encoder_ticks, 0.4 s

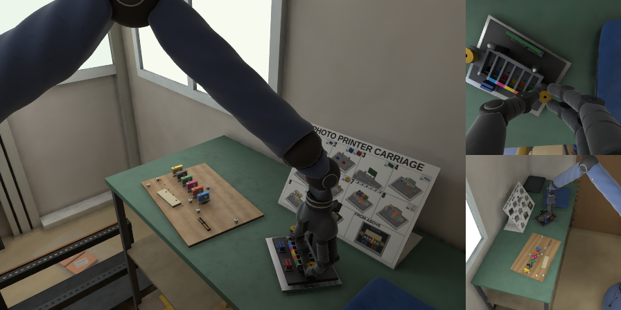R joints 17 128 -120 86 9 40 -109, -186 -1039 70, -1 0 -100, -99 -12 1, 12, tips 0 -18 176, 15 16 178, -15 17 178. Torso joints 626. Base. Camera -692 -567 736, 79 -39 -47, -45 -89 -1
2243,3503,683,3026,2146,2500,804,12,0,-18,176,15,16,178,-15,17,178,626,0,0,2048

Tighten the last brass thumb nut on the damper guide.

2273,3515,695,3026,2092,2504,935,0,0,-2,170,15,4,174,-15,5,174,626,0,0,2048
